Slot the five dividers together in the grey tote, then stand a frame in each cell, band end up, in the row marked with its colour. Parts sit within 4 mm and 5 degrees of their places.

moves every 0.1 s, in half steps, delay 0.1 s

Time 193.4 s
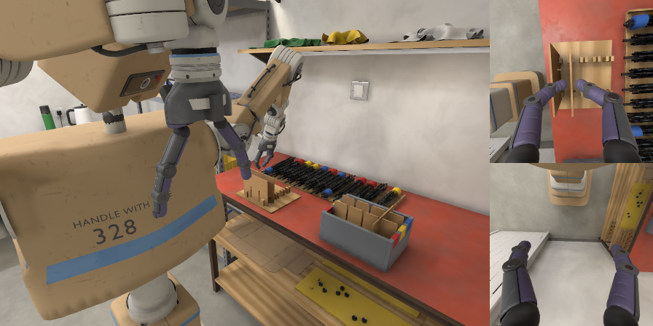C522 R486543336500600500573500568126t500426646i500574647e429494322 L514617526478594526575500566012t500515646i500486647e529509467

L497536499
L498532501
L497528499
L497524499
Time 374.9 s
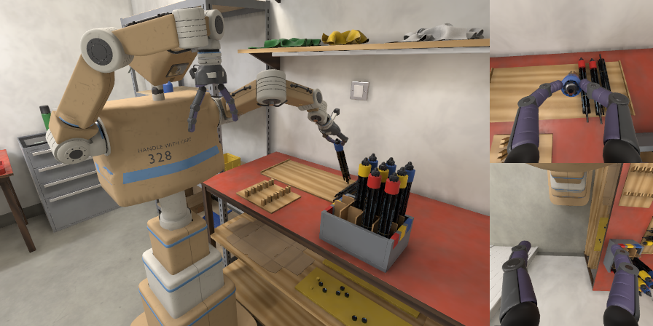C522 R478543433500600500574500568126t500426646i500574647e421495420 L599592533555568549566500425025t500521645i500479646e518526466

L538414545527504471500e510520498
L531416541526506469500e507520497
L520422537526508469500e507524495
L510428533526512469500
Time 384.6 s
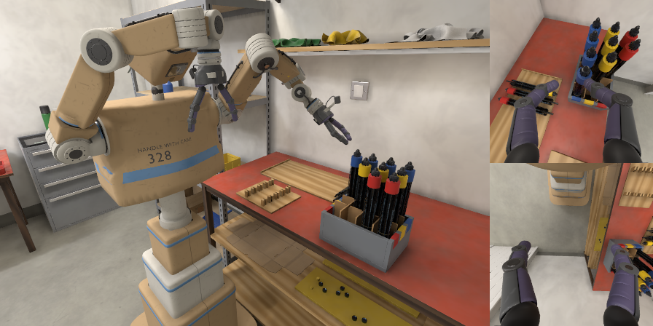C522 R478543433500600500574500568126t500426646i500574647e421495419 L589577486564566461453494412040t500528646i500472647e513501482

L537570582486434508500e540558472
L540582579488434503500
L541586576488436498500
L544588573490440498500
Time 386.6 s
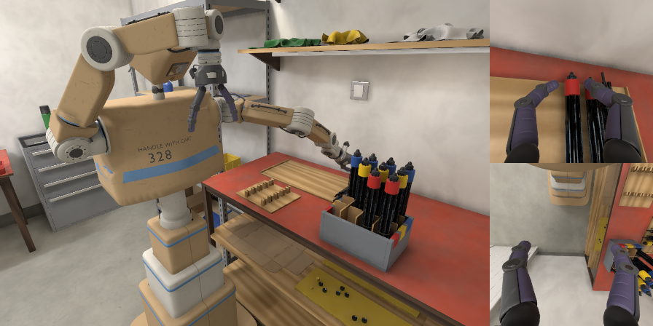C522 R478542432500600500574500568126t500426646i500574647e420494420 L631638553570564532564464432040t500528646i500472647e548561498

L513526501
L520534500500502500500e499550524
L519534499e498550525
L517530499e496548526
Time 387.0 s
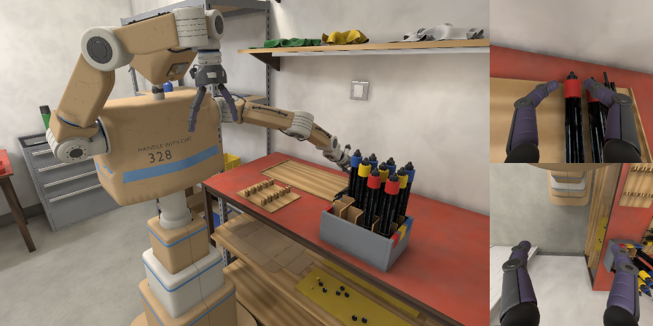C522 R478543433500600500573500568126t500426646i500574647e421494420 L634643553570564532564464431040t500528646i500472647e548566501

L515524500e495544528
L513526501e494542533
L512522502
L507514501
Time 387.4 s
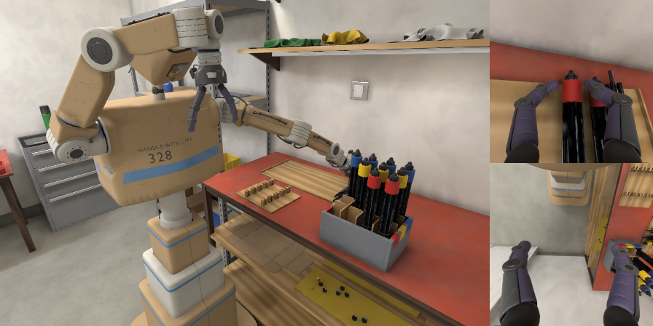C522 R478542433500600500573500568126t500426646i500574647e420494420 L638650553570564532563465431040t500528646i500472647e547575506

hold
hold
hold
Lt500496500i500503500
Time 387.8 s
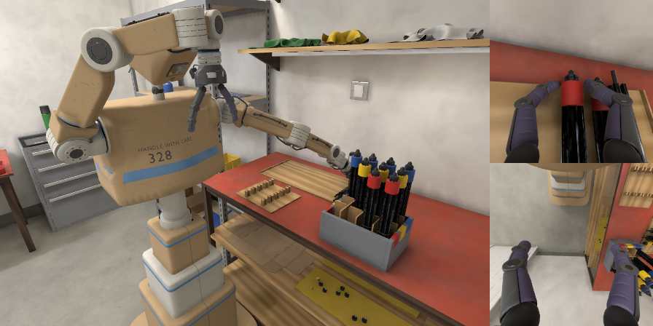C522 R478542433500600500574500568126t500426646i500574647e421494419 L639652553570564532563465431039t500528646i500473647e547577508

Lt500494500i500505500
L496500500t500494500e495514504
L496500500t500494500i500505500e495516504
Lt500499499i500501500
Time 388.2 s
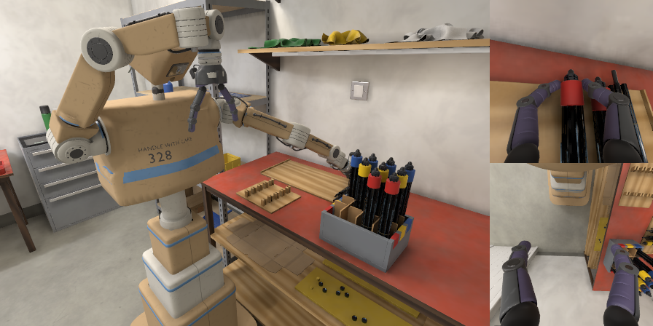C522 R478543433500600500573500568126t500426646i500574647e421494419 L639652553570564532563465431030t500523647i500477646e547578508

L497496497t500489496i500515495
Lt500479491i500529487
L497492499t500472486i500539479
L496488500502500504500t500478491i500531486
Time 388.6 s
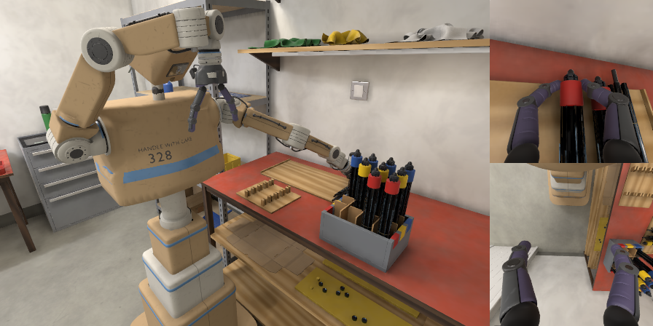C522 R478543433500600500573500568126t500426646i500574647e421494419 L639653553570564532563465431026t500521645i500478646e546579508

L496484500507500506500t500485495i500522492
L497480499510500509500t500489497i500518494
L497476499514500512500
L497472497514500513500t500488496
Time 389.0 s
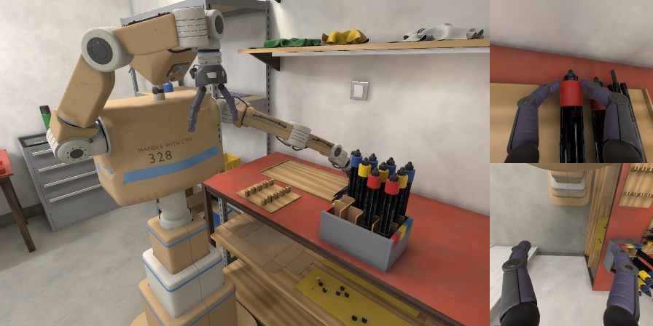C522 R478543433500600500573500568126t500426646i500574647e420494419 L639650553567566535565471429027t500521646i500478646e547577507

L498472496514500513500t500485494i500522492
L498472496515500515500t500482493i500526490
L497470497515500515500t500479491i500530487
L495464498514500513500t500477490i500533484
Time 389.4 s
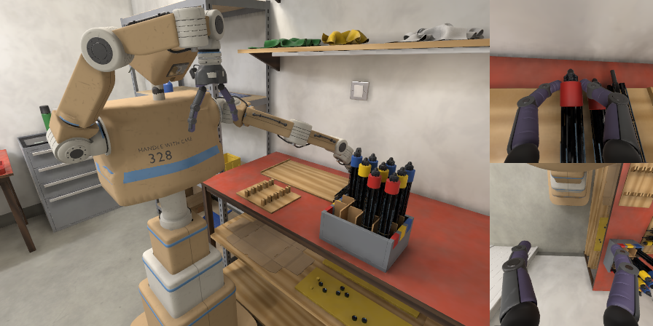C522 R478543433500600500574500568126t500426646i500574647e420494419 L639646553560568542567486427026t500521646i500478646e548574507

L495456498514500513500t500475488i500536481
L494440496512500512500t500474487i500538480
L492422492507500510500
L487402490501500508500t500474488
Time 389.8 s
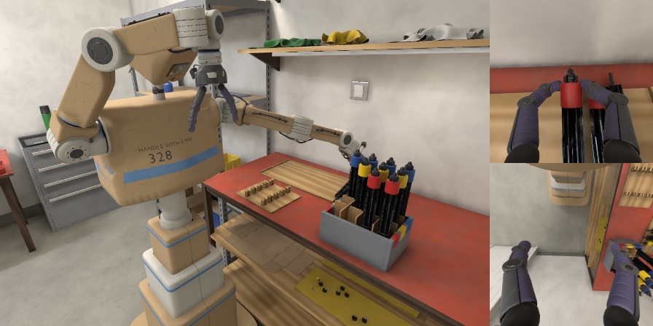C522 R478543433500600500573500568126t500426646i500574647e420494420 L639637552554569548567498426025t500521645i500478646e549569506

L485390489
L479384485497498503500
L474384480497498503500
L468384476497500503500
